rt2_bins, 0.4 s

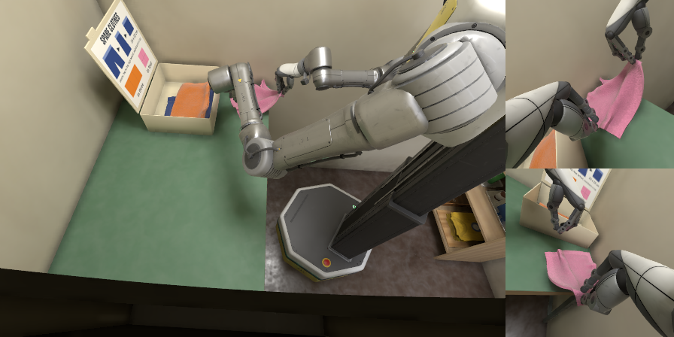R 510 -146 893, 9 0 -100, 100 2 9, 1, tips 16 36 134, 25 52 135, 2 54 136, -11 50 131. L 635 11 895, 3 -8 -100, -36 93 -8, 0, tips 17 -43 134, 26 -56 136, 6 -56 135, -11 -55 131. Base. Camera 163 632 1654, 26 -43 -87, -83 -56 3

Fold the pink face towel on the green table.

0 128 128 128 128 128 128 255 128 128 128 128 128 128 128 128 128 128 128 128 126 124 122 128 128 128 226 127 138 128 127 121 128 128 118 128 128 118 129 128 128 128
